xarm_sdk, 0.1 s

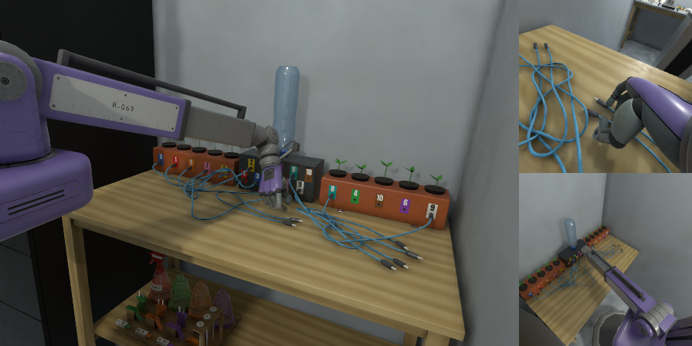R 613 -344 37, 18 -42 -89, -98 -10 -16, 8, tips 17 28 104, 18 67 105, 6 36 87, -9 32 79, -18 32 70. Base. Camera -315 -615 444, 89 35 -30, 38 -92 5
arm.set_servo_cartesian([613.3, -344.5, 37.3, -170.1, -25.4, -88.6])
arm.set_gripper_position(76)
arm.move_thumb(17.2, 28.3, 103.9)
arm.move_index(17.8, 66.9, 105.3)
arm.move_middle(6.3, 36.3, 86.7)
arm.move_ring(-8.6, 31.6, 78.6)
arm.move_little(-18.0, 32.1, 70.1)
base.move(0.0, 0.0, 0.0)

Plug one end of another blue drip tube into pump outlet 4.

arm.set_servo_cartesian([613.5, -360.5, 19.5, -171.8, -25.5, -88.3])
arm.set_gripper_position(71)
arm.move_thumb(17.5, 28.2, 103.9)
arm.move_index(17.5, 66.7, 105.3)
arm.move_middle(6.3, 36.2, 86.9)
arm.move_ring(-8.6, 31.4, 77.4)
arm.move_little(-17.8, 32.4, 70.7)
